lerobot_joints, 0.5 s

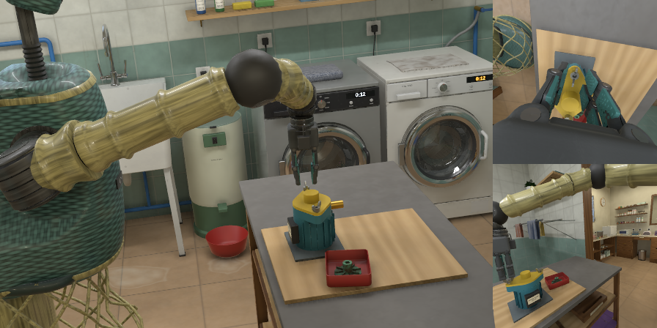R joints 111 4 67 94 111 68 -9, 662 215 193, 0 0 -100, 100 2 0, 32. Torso joints 734. Camera 630 -1586 934, -7 93 -36, 100 4 -9
{"j1.pos": 110.6, "j2.pos": 4.1, "j3.pos": 66.6, "j4.pos": 94.0, "j5.pos": 110.7, "j6.pos": 68.2, "j7.pos": -9.5, "grip.pos": 29, "t1.pos": 733.8}

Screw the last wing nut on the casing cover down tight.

{"j1.pos": 106.0, "j2.pos": 5.8, "j3.pos": 71.9, "j4.pos": 94.2, "j5.pos": 105.3, "j6.pos": 73.1, "j7.pos": -68.3, "grip.pos": 29, "t1.pos": 734.2}
